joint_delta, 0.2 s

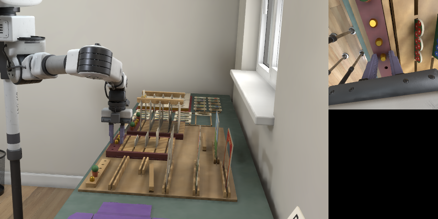R joints 41 100 -105 137 -94 73 6, 533 133 46, 0 -1 -100, 100 -1 0, 27. Torso joints 606. Base. Camera 816 -1447 526, -6 97 -22, 100 7 3

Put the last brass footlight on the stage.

R519518534510535509487500 B500500500
